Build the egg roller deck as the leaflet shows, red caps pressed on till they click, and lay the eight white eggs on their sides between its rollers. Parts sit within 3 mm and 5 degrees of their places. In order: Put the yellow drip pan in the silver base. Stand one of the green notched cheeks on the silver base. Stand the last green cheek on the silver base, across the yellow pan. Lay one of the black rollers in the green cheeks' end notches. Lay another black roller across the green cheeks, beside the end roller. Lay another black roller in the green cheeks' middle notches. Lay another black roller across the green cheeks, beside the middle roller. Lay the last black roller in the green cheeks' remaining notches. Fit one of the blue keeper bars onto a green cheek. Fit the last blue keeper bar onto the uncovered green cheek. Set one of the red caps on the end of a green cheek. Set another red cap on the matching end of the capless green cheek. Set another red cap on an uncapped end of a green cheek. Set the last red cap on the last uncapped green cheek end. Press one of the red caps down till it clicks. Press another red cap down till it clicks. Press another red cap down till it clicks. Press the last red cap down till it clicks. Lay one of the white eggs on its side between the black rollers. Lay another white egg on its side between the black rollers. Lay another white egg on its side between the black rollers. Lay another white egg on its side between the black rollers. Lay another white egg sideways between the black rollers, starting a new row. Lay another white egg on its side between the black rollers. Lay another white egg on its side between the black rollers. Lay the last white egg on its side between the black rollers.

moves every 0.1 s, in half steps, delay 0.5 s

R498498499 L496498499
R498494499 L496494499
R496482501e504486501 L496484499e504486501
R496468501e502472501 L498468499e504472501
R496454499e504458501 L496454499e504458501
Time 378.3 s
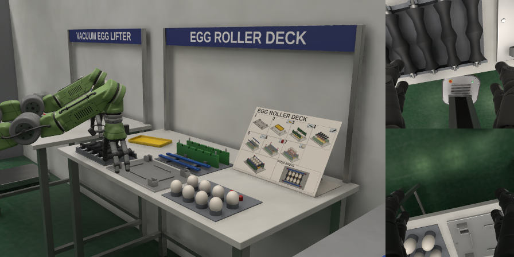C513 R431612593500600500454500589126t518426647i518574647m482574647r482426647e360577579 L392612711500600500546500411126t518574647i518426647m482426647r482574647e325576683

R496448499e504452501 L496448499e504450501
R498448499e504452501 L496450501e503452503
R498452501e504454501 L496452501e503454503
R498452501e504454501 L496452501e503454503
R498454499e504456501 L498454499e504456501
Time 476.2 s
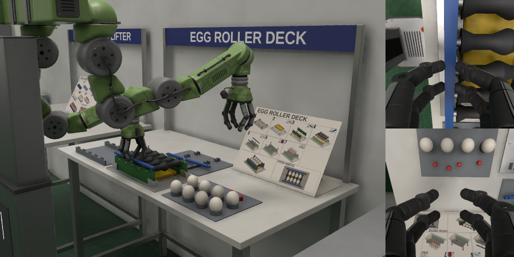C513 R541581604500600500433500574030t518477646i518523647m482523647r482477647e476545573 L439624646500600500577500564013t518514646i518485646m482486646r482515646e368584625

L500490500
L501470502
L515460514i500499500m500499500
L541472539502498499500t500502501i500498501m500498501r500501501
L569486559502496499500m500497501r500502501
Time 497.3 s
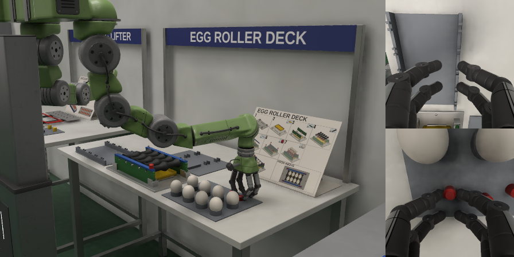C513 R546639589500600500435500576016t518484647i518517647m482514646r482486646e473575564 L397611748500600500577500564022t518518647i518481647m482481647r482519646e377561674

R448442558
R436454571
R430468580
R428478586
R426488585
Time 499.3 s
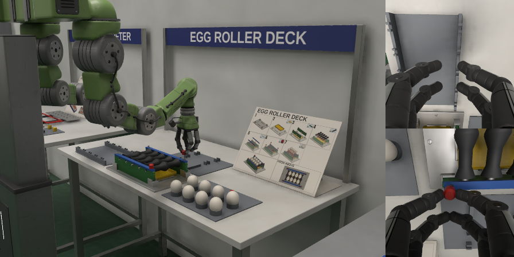C513 R495617651501600500436500577012t518486646i518515646m482506643r482494643e453572588 L397611748500600500577500564022t518518647i518481647m482481647r482519646e377561674

R501512496
R503524497
R503528497
R501522496
R499514496
hold
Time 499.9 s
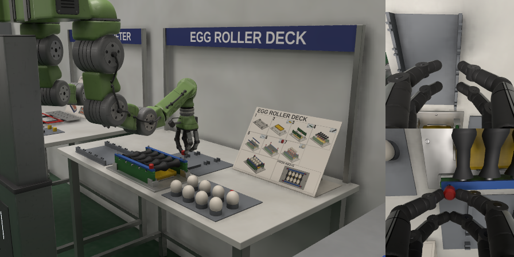C513 R495617651501600501436500577012t518486646i518515646m482506643r482494643e453572587 L397611748500600500577500564022t518518647i518481647m482481647r482519646e377561674

hold
Rt500509497i500488496m500495498r500506498
Rt500503499i500496499m500498499r500502499
Rt500499500i500501500m500501500r500499500
Rt500499500i500501500m500501500
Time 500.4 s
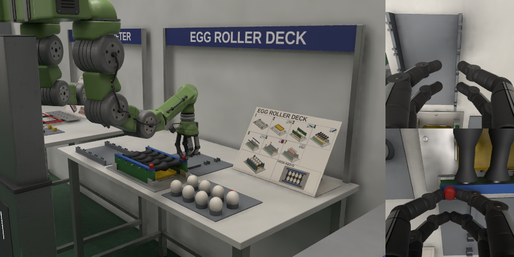C513 R495623651500600500436500577012t518486646i518515646m482506643r482494643e453574587 L397611748500600500577500564022t518518647i518481647m482481647r482519646e377561674

Rt500498500i500502500m500502500r500498500
Rt500498500i500502500m500502500r500498500
Rt500494500i500506500m500508501r500492501
Rt500494500i500506500m500512502r500488502
Rt500495500m500512502r500488502
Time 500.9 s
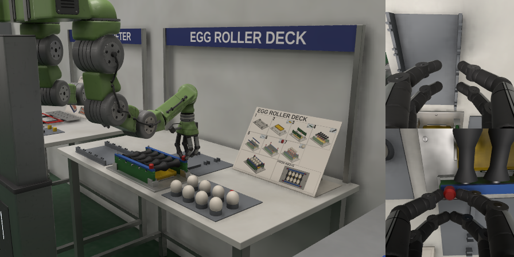C513 R495623651500600500436500577016t518484646i518516646m482507644r482492643e453574587 L397611748500600500577500564022t518518647i518481647m482481647r482519646e377561674

Rm500509502r500492502
R501494498r500495501
R501476496m500503501r500497501
R505458491
R523458471500504500500
R546472448499508502500
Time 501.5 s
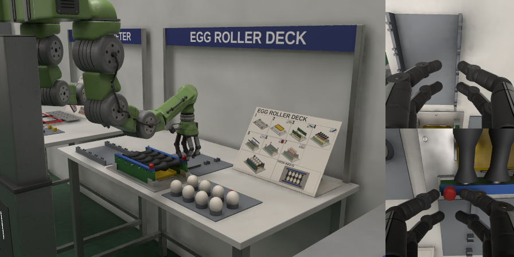C513 R495623651500600501436500577029t518477646i518523646m482519645r482480645e453575587 L397611748500600500577500564022t518518647i518481647m482481647r482519646e377561674

R564492429499510502500
R573506417498512501500
R579514412498512499500 L501498496
R578516414500512500500
R576516413500512500500
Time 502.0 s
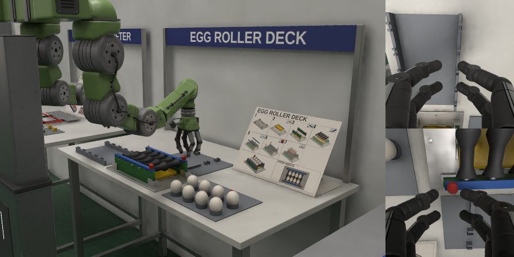C513 R498616648501600501437500578030t518477646i518523646m482523646r482477646e455572585 L397611748500600500577500564022t518518647i518481647m482481647r482519646e377561674

R576516413498512499500
R576516413499512498500
R576520415499512498500
R570530422501512498500
R561542432500510500500
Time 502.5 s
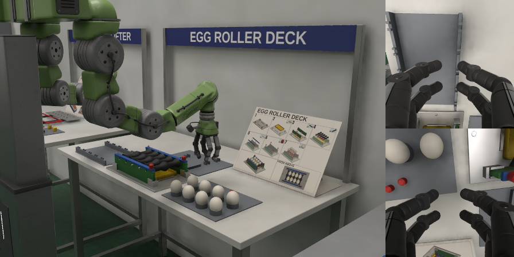C513 R518618626499600501446499584030t518477646i518523646m482523647r482477646e462573576 L397611748500600500577500564022t518518647i518481647m482481647r482519646e377562674

R538548454498508499500
R517544478
R502528492
hold
hold
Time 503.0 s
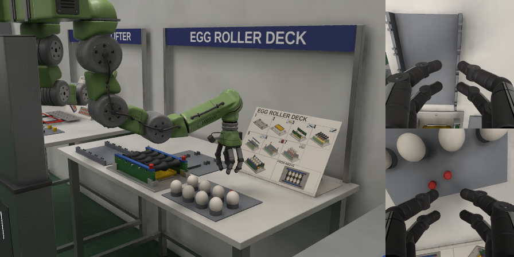C513 R537625605499600501455499590030t518477646i518523646m482523647r482477646e470574570 L397611748500600500577500564022t518518647i518481647m482481647r482519646e377562674

hold
R500512500502498499500
R500526500
R498534499
R498532499
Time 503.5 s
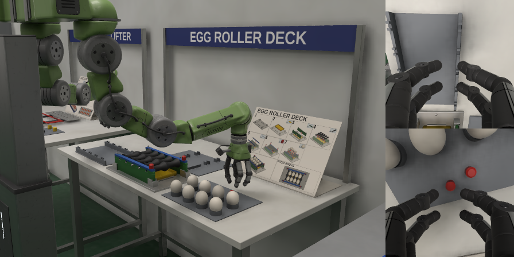C513 R541632601499600500458500591030t518477646i518523646m482523647r482477646e471576569 L397611748500600500577500564022t518518647i518481647m482481647r482519646e377562674

R498526499501500498500
R497518497
R497510497
hold
hold
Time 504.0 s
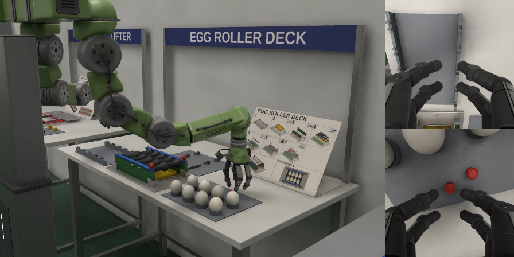C513 R541638601500600501457499590030t518477646i518523646m482523647r482477646e470578569 L397611748500600500577500564022t518518647i518481647m482481647r482519646e377562674

hold
Rt500505500i500495500m500495500r500505500
Rt500511500i500489500m500489500r500511500
Rt500502499i500496499m500496499r500504499
Rt500506498i500490497m500490497r500510497
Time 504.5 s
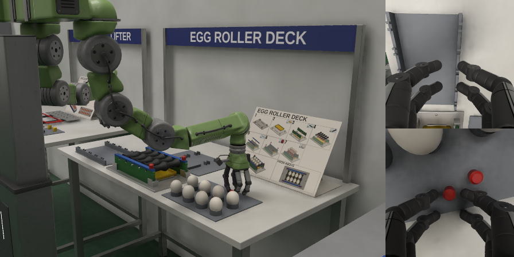C513 R541641601500600501457500590030t518477646i518523646m482523647r482477646e470579568 L397611748500600500577500564022t518518647i518481647m482481647r482519646e377562674

Rt500499500i500499500m500497500r500503500
Rt500498501i500502501
Rt500498501i500502501m500502502r500499502
Rt500505499i500494498m500495498r500504498
R499484498t500510497i500487495m500489495r500511495
R499462498t500501500i500499500m500499500r500501500
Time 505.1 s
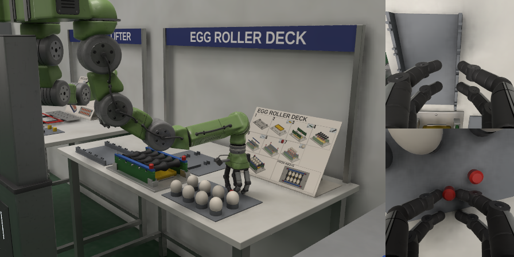C513 R541641601501600501457500590015t518484646i518515646m482513645r482487645e470579568 L397611748500600500577500564022t518518647i518481647m482481647r482519646e377562674

R498444499t500502499i500497499m500499500r500501500
R496436501t500507497i500491496m500495498r500505498
R483434508t500511496i500485494m500488495r500512495
R468432518499498502500m500489495
R446436530499496502500t500510496i500485495r500510496
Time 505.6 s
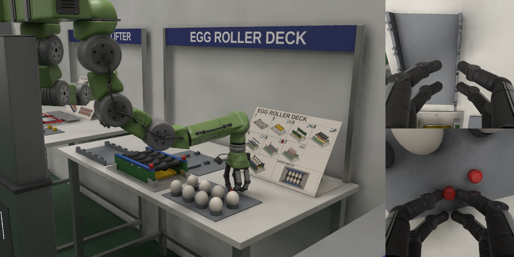C513 R540638601501600501457500590014t518484646i518514646m482507644r482492644e470578568 L397611748500600500577500564022t518518647i518481647m482481647r482519646e377562674

R425446543499494502500t500510496
R413460550499492502500
R406474555499492502500
R403484556499494502500
R403492556499496502500
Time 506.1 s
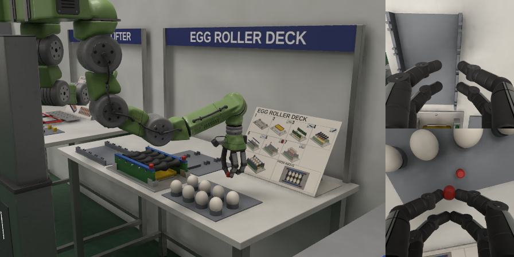C513 R534621605501600501456500590012t518485646i518513645m482506644r482494644e467575569 L397611747500600500577500564022t518518647i518481647m482481647r482519646e377561674

R403496556499494502500
R403500556499494502500
R401500557501494502500
R403500556501494502500
R403500556499494502500
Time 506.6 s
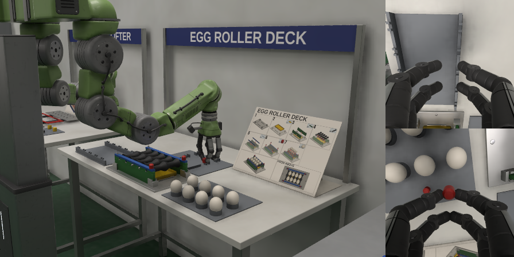C513 R511614619501600500451500587012t518485646i518513646m482506644r482494644e454575571 L397611748500600500577500564022t518518647i518481647m482481647r482519646e377561674

R403500556499494502500
R403500556501494502500t500509497i500488495m500493497r500507497
R404500554501494502500t500510496i500486494m500491496r500509496
R404498554502494501500i500485494m500490496
R404498554502494501500
